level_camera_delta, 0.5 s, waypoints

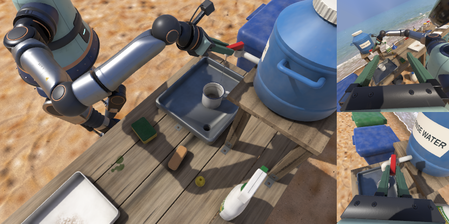R 155 465 513, 76 57 32, 39 0 -92, 16. L -268 268 899, 30 25 -92, -94 23 -25, 80. Camera 807, -3 84 54, 100 4 0

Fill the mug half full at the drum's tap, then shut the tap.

R497499516501544499494 L500500500
